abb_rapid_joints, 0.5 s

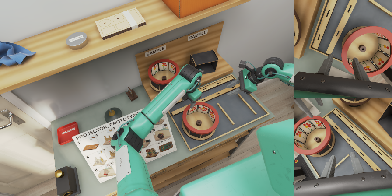R joints 14 65 -30 115 -102 56 -30, 509 -306 174, 30 50 -81, 86 -50 1, 38. L joints 53 2 -68 83 -129 101 -2, 542 -92 155, 0 -1 -100, -95 -32 1, 50. Torso joints 826. Base. Camera 112 181 958, 56 -10 -82, -35 -93 -13
T_ROB_R: MoveAbsJ [13.8,64.7,-29.7,115.3,-101.8,55.7,-30.1], vmax, fine, tool0;
T_ROB_R: g_MoveTo 37.9;
T_ROB_L: MoveAbsJ [53.4,2.3,-68.2,83.2,-129.4,101.2,-1.7], vmax, fine, tool0;
T_ROB_L: g_MoveTo 50.1;
Set_torso [825.5];
Set_base [0.0,0.0,0.0];

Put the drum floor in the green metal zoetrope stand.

T_ROB_R: MoveAbsJ [13.8,64.6,-29.8,115.2,-101.9,55.8,-30.1], vmax, fine, tool0;
T_ROB_L: MoveAbsJ [49.8,0.5,-74.8,89.9,-130.9,100.6,8.7], vmax, fine, tool0;
Set_base [0.0,-0.1,0.0];
